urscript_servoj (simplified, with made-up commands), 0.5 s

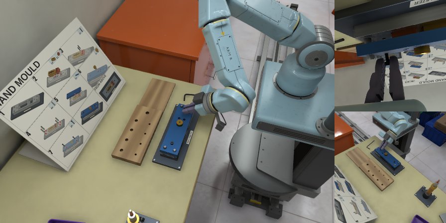R joints -7 59 64 134 98 -109 0, 414 297 810, 76 1 -65, 0 100 0, 8. Torso joints 428. Camera 289 852 1520, 21 -58 -79, -95 -33 -1
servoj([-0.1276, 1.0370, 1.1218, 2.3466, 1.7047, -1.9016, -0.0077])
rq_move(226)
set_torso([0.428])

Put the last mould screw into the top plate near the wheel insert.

servoj([-0.1326, 1.0447, 1.1120, 2.3447, 1.6984, -1.8997, -0.0040])
rq_move(255)
